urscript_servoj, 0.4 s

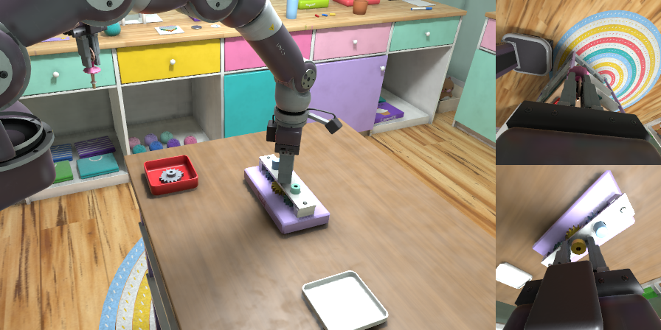R joints 13 66 20 52 0 43 -131, 557 -300 77, -1 0 -100, 89 46 -1, 35. L joints 9 35 21 85 0 39 -100, 493 262 212, 0 0 -100, 100 0 0, 14. Torso joints 790. Base. Camera -119 -693 594, 68 50 -54, 61 -80 3
servoj([0.2254, 1.1435, 0.3482, 0.9152, 0.0032, 0.7441, -2.2807]) # right
rq_move(160) # right
servoj([0.1613, 0.6037, 0.3730, 1.4824, 0.0037, 0.6795, -1.7378]) # left
rq_move(216) # left
set_torso([0.790])
set_base([0.000, 0.000, 0.0000])

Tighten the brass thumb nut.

servoj([0.2274, 1.1361, 0.3531, 0.9220, 0.0106, 0.7361, -2.6107]) # right
rq_move(255) # right
rq_move(232) # left
